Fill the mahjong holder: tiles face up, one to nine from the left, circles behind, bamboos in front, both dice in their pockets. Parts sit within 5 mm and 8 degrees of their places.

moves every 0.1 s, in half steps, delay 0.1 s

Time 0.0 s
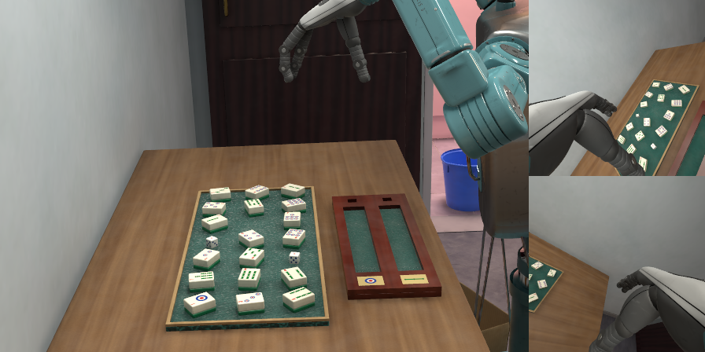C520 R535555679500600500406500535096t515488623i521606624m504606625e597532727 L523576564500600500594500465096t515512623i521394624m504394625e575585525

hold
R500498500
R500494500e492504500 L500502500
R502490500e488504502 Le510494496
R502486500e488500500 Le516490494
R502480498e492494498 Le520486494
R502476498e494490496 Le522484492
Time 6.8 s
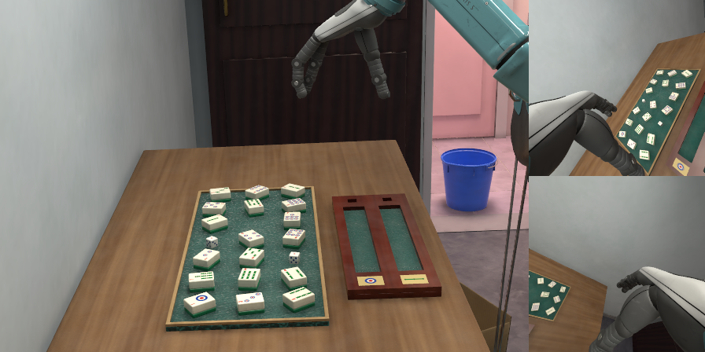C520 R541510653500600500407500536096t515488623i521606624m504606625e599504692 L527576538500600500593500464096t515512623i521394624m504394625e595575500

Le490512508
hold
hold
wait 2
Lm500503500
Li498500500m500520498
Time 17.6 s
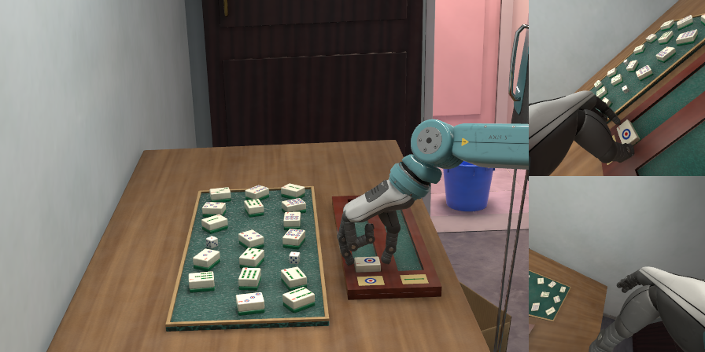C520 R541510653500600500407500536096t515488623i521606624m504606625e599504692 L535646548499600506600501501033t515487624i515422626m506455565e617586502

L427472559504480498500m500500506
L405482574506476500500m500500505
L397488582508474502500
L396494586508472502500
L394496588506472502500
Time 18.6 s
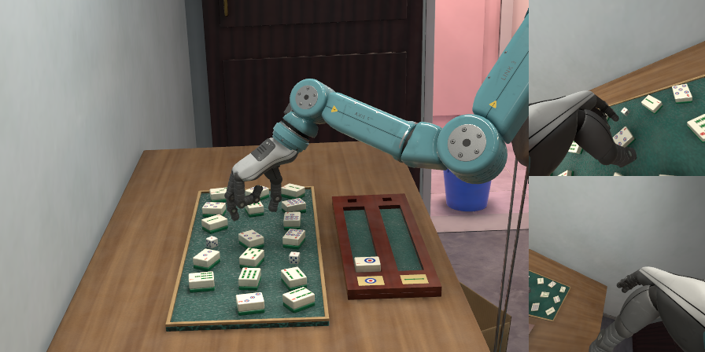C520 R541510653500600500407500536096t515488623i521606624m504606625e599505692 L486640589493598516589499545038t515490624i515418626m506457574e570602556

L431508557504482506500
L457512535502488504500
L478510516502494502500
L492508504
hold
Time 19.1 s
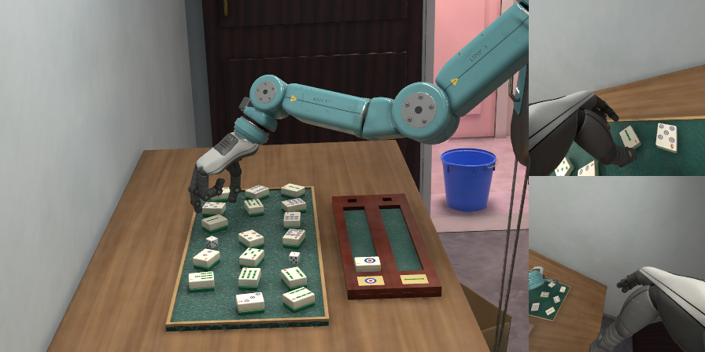C520 R541510653500600500407500536096t515488623i521606624m504606625e599505692 L472642600489598517583500556038t515490624i515418626m506457574e563595569

hold
hold
L500516498t500495500i500504500
L500528498
L500532498t500495500i500505500
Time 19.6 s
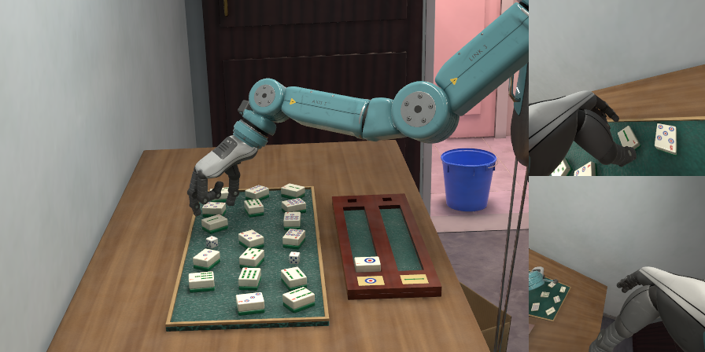C520 R541510653500600500407500536096t515488623i521606624m504606625e599505692 L472645600489598517583500556033t515486624i515421626m506457574e563596570

L500530498t500496500i500505500
L500524500t500496500i500506500
L500516500t500496500i500506500
Lt500496500i500506500
L500500500t500496500i500507500
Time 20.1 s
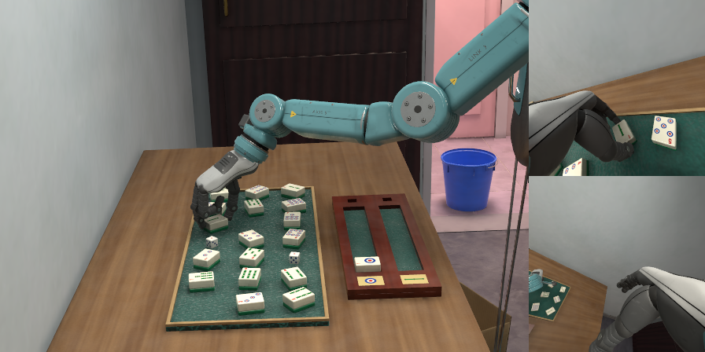C520 R541510653500600500407500536096t515488623i521606624m504606625e599505692 L472650600488598517583500556024t515481624i515428626m506457574e563596571

L500490500t500498500i500504499
L500480500t501493499i501508498m500500498
L504470496500506500500t501487498i502512497m500500497
L514466490500520500500t501486497i502512497m500500497e509510456
L534468475500546500500t500485497i501514497m500500497e524520412
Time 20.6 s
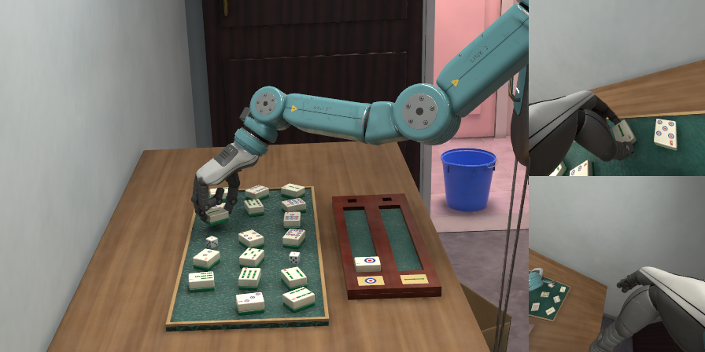C520 R541510653500600500407500536096t515488623i521606624m504606625e599504692 L473644599489598518586500550022t515480624i516430626m506457571e564597566

L553472463500572500500t501486497m500500497
L567480457500592500500m500500497
L573488453500602500500m500500497
L577494453502606498500
L577496453502606498500m500500497
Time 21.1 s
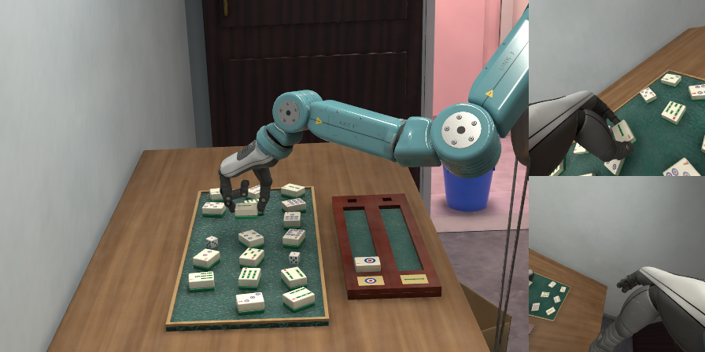C520 R541510653500600500407500536096t515488623i521606624m504606625e599505692 L492640588506598519596500472022t515480624i515430626m507456567e574596533

L575498451502606498500
L575498451502606498500
L575498453502606500500m500499498
L575498455502606500500
L577498455502608498500
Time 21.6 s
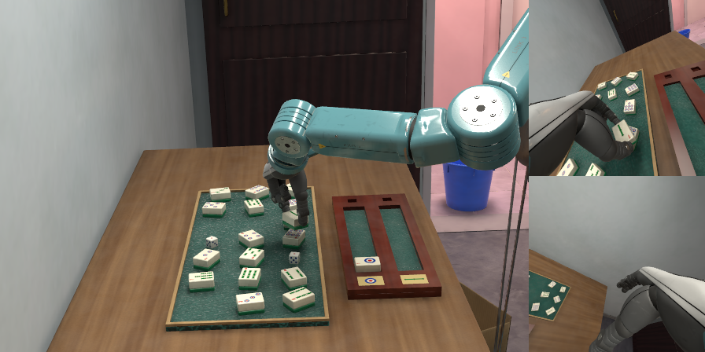C520 R541510653500600500407500536096t515488623i521606624m504606625e599504692 L512640575519598506532500405022t515480624i515430626m507456563e573587522

L579498455500608498500
L579500455500606498500
L581500453500606498500
L581498453500606498500
L581500453498606498500e496476482
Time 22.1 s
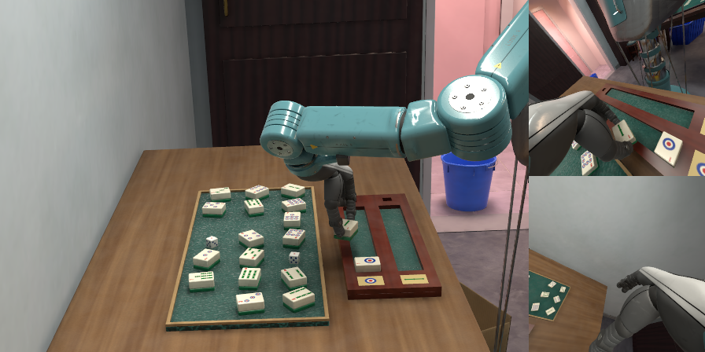C520 R541510653500600500407500536096t515488623i521606624m504606625e599504692 L534640562515598488439500421022t515480624i515430626m507455563e571584521

L581504453498604498500e497462472
L577506453498600498500e499458468
L569510459500588498500e504470474
L555512467500570498500e508484482
L534510479500544498500
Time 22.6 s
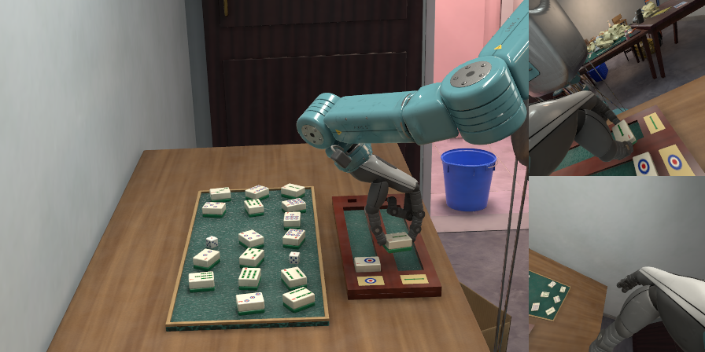C520 R541510653500600500407500536096t515488623i521606624m504606625e599504692 L552642551501598480400499492022t515480624i515430626m507455563e572576514

L518508490498522498500t500486497
hold
L500502500500502500500
hold
hold
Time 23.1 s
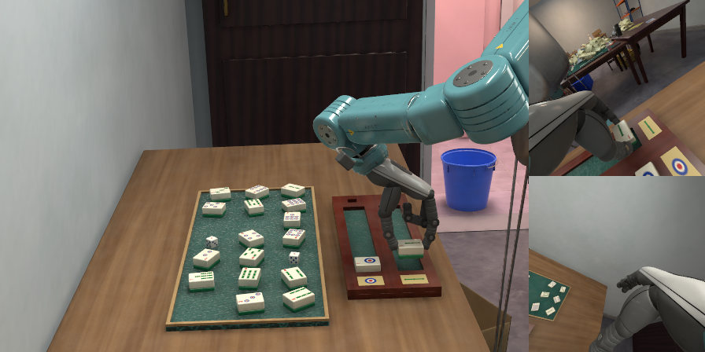C520 R541510653500600500407500536096t515488623i521606624m504606625e599504692 L554643549499598479400500502022t515480624i515430626m507455563e572576514

L500508500500500498500
L498518500500502498500
L498522500
L500520500
L500516500
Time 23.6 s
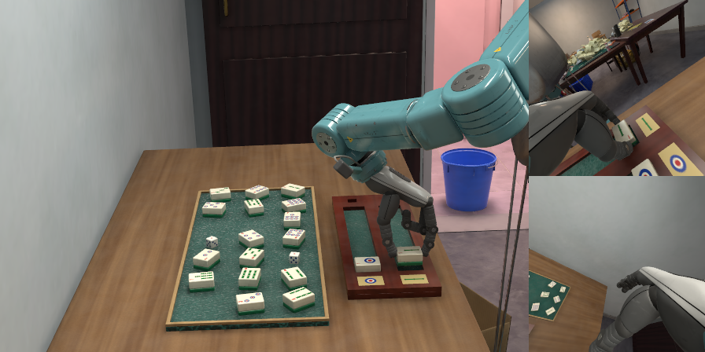C520 R540510653500600500407500536096t515488623i521606624m504606625e599504692 L554647549500598479400501503022t515480624i515430626m507455563e572578515

L500514498
hold
hold
hold
L500502498t500490498i502512497
L500504496t500497499i501504499
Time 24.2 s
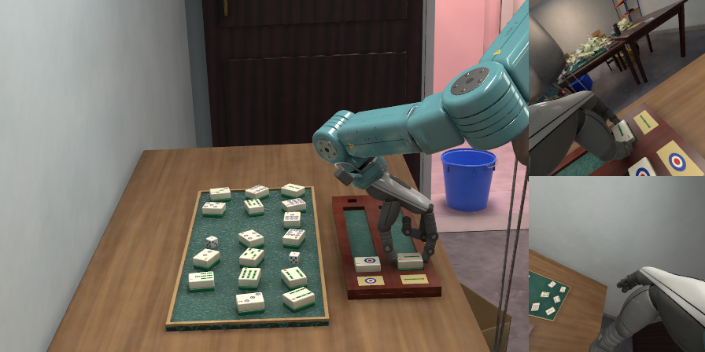C520 R541510653500600500407500536096t515488623i521606624m504606625e599504692 L554649549500598479400501503022t515479624i515430626m507455563e572578515

Lt500501500i500499500
Lt500501500i500499500
L500494500t500501500i500498500
L498488500t500502500i500498500
L490476500502494500500t500505500i500493500m500500502
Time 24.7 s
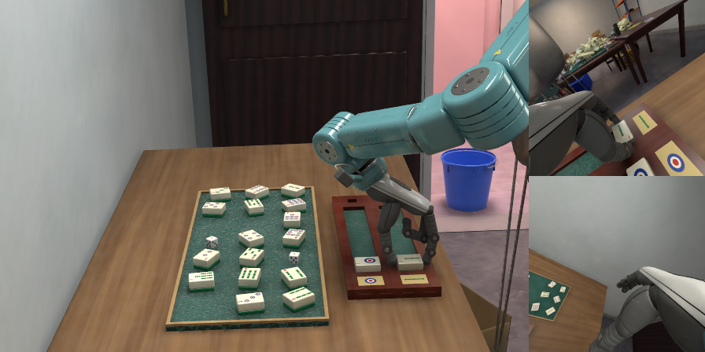C520 R541510653500600500407500536096t515488623i521606624m504606625e599504692 L554649548500598479400501503025t515482624i515427626m507455563e573578515

L476466496506484500500t500510500i500489499m500501506
L442464493516464502500t500507500i500492499m500502507
L410470488526444506500t500503500i500496500m500501507
L386480484530428509500m500500505
L376490484532420515500t501500500
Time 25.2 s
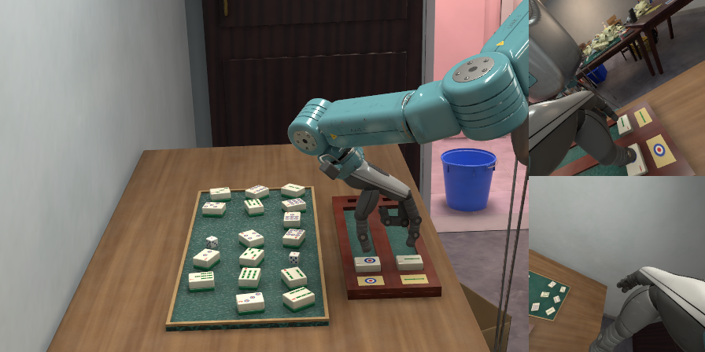C520 R541510653500600500407500536096t515488623i521606624m504606625e599504692 L539641547502600493404500472038t514490624i515417625m507457571e570574514

L376496486530418519500m500499502
L376500486528418525500
L378502488523418530500
L382502490519420532500
L398506492513432530500
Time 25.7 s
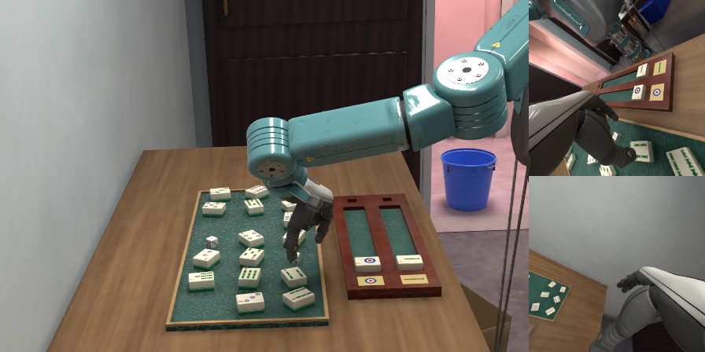C520 R541510653500600500407500536096t515488623i521606624m504606625e599504692 L505640544478597513450500414038t515490624i515417626m506456574e568576519

L420512493506446524500
L448512497502464516500
L474512500500482510500
L490508502500494504500
hold
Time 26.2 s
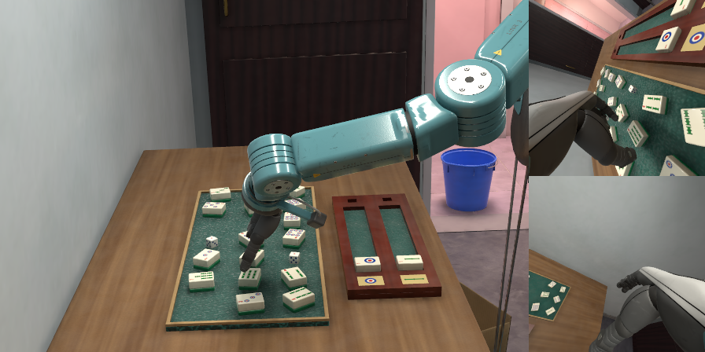C520 R541510653500600500407500536096t515488623i521606624m504606625e599504692 L489642543460592507483500401038t515490624i515417626m506456574e568579520

hold
hold
L502514500t500495500i500505500
L502528502
L500534504t500495500i501505500
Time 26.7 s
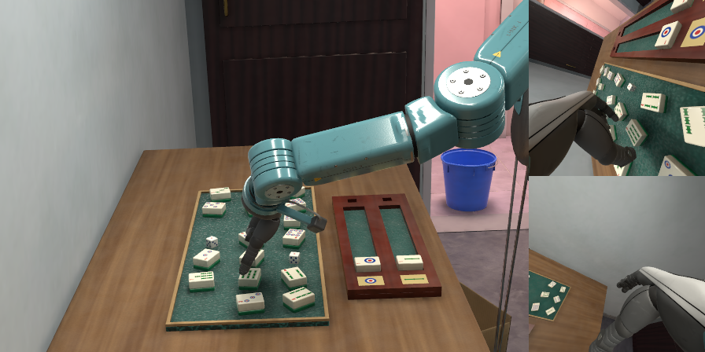C520 R541510653500600500407500536096t515488623i521606624m504606625e599504692 L489646543460591507483500401032t515486624i515421626m506456574e568580521

L500530502t500496500i501505500
L502522500t500496500i500505500
L502514500i500505500
L500508500t500497500i500505500
L500502500t500496500i500506500
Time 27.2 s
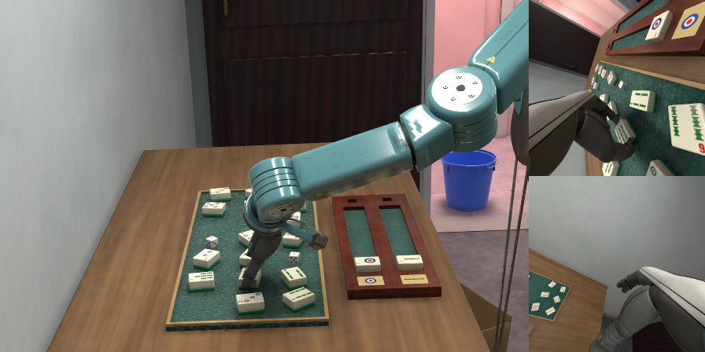C520 R541510653500600500407500536096t515488623i521606624m504606625e599504692 L490650543460591507483500401025t515482624i515428626m507456574e567582524

L500490500i500503500
L500480500500498500500t500498500i500504499e508488478
L506470506500494500500t500493499i501508498m500500498
L516466516500488500500t501487498i502513497m500500497
L531468531500476502500m500500497
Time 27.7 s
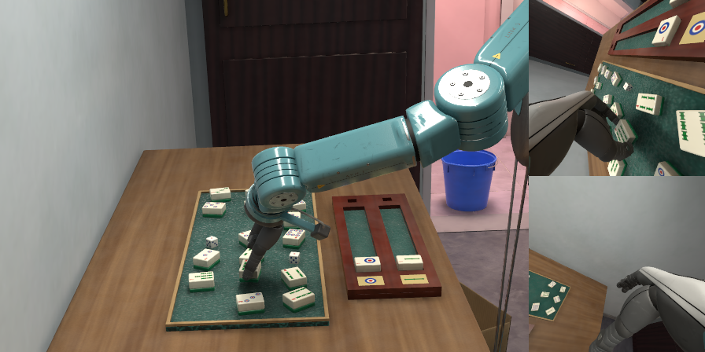C520 R540510653500600500407500536096t515488623i521606624m504606625e599505692 L491645545460591504488500401023t515481624i516430625m507456572e571579517

L545476547500466500500t501486497i501513497m500500497
L553482557502462500500m500500497
L551488555502464500500m500500497
L547492551502466500500m500500497
L545496549502468500500
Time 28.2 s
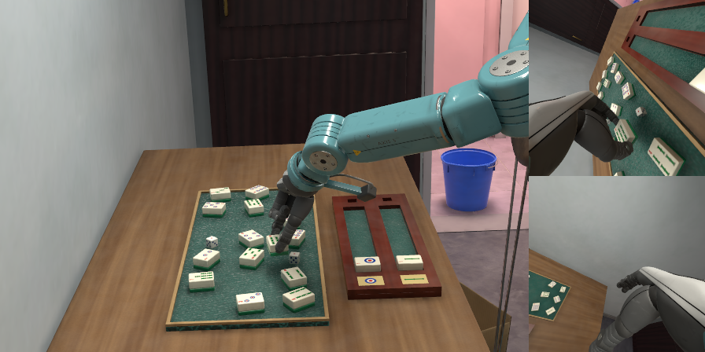C520 R541510653500600500407500536096t515488623i521606624m504606625e599505692 L503641557460591491520499402022t515480624i515430625m507456567e582569503

L545496551502468500500m500500497e516504494
L549498555502466498500e530546503
L549500557502462500500m500500497e544584517
L549500555502458502500e553604533
L557500563500450502500e555618559
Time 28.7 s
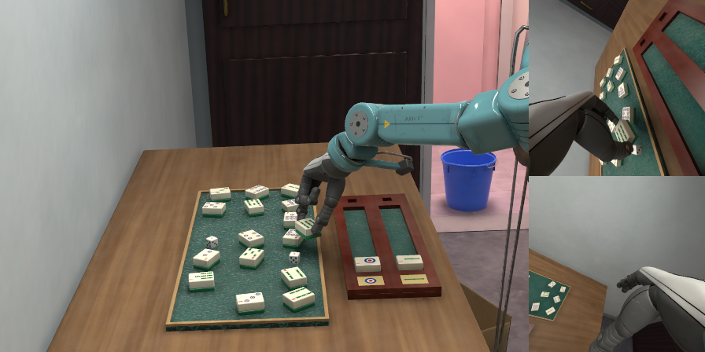C520 R540510653500600500407500536096t515488623i521606624m504606625e599505692 L517640571465592480550500413022t515480624i515430625m507456563e591583506

L573500579498438500500
L582498591498432500500
L586498594498430502500
L586502594498430500500
L586504594500432500500
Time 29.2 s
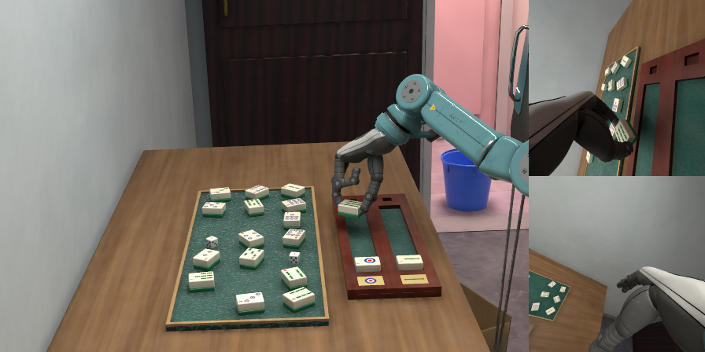C520 R541510653500600500407500536096t515488623i521606624m504606625e599504692 L539641593483592463591500458022t515480624i515430625m507456563e604613539

L578508589498440500500
L563510573498450500500
L545510549498466500500
L525508528498482500500
L510506512500492500500
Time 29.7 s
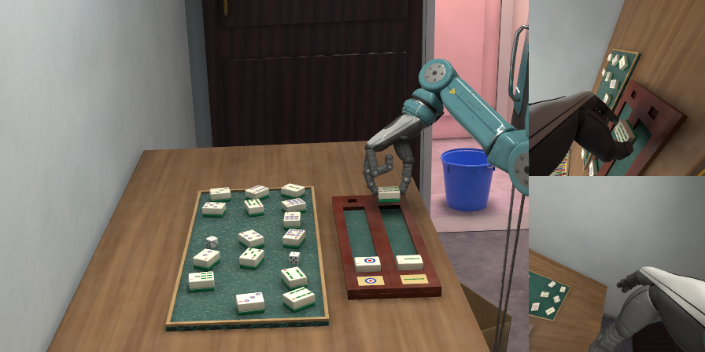C520 R541510653500600500407500536096t515488623i521606624m504606625e599504692 L554643609499591459600500496022t515480624i515430625m507456563e612619566

hold
hold
L498502500
L498510498
L498518498500502498500
L500522500e498500492
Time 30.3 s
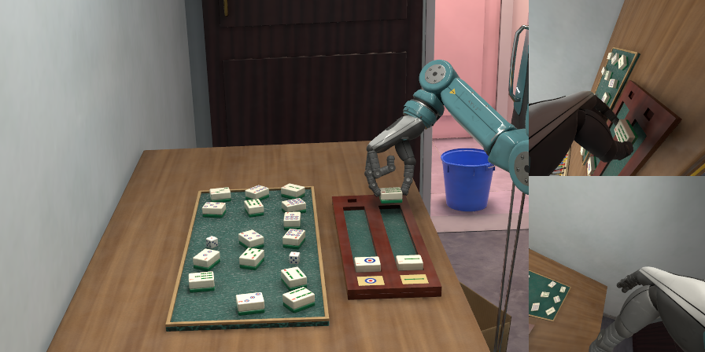C520 R541510653500600500407500536096t515488623i521606624m504606625e599505692 L555645609499591459600500497022t515480624i515430625m507456563e613619566

L500520500
L500516500
L500512502t500487498m500499499
L500508502
hold
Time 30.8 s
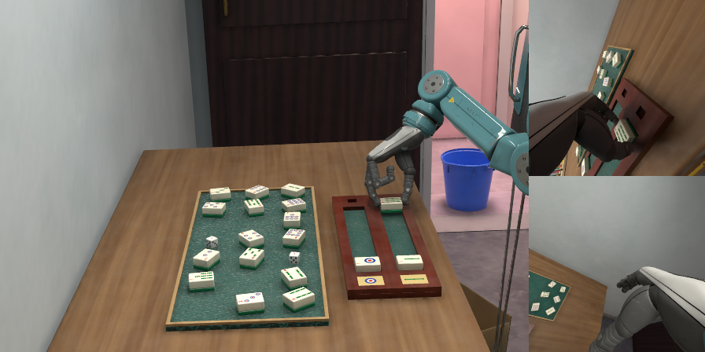C520 R541510653500600500407500536096t515488623i521606624m504606625e599505692 L555649609500591459600499497022t515480624i515430625m507455563e613619565

L500500500
hold
Lt500490498i501510498
L500502502t500497500i500503500
L500502504500498500500t500501500i500499500
L500502504t500501500i500499500
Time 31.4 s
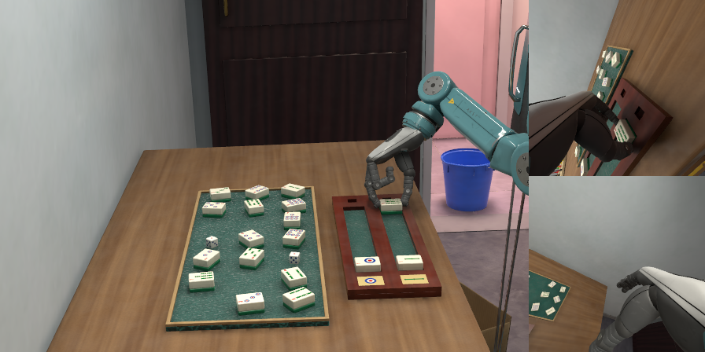C520 R541510653500600500407500536096t515488623i521606624m504606625e599505692 L555649610500591459600499497024t515481624i515429626m507455562e613619565

L500500502t500502500i500499500
L500494500t500502500i500498500
L498488500500502500500t500505500i500493500m500501502
L490476502500506500500t500508500i500489500m500501506
L478466502502514500500t500506500i500492500
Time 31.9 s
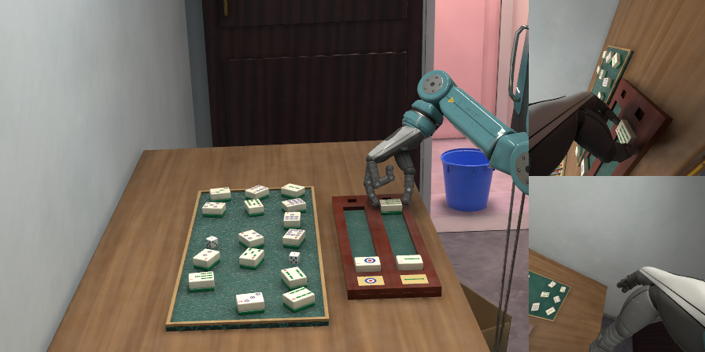C520 R541510653500600500407500536096t515488623i521606624m504606625e599505692 L554648610499591459600499497031t515485624i515424626m507456563e612619566

L446464505506532500500m500500506
L412470508508552498500m500500506
L390480510510564498500m500500505e417480448
L378490512512572496500
L374496512512576494500m500500502
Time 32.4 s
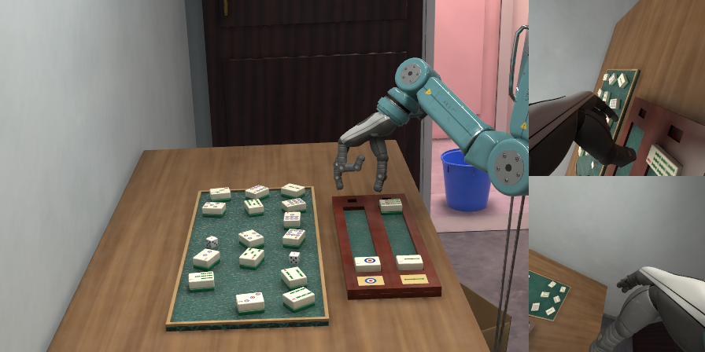C520 R541510653500600500407500536096t515488623i521606624m504606625e599505692 L534641613486594468590499457038t515490624i515418626m507456573e594615556

L374498512512576492500t500499500
L374498512510574492500
L374500510510570492500
L390502508508560492500
L412506508508548492500
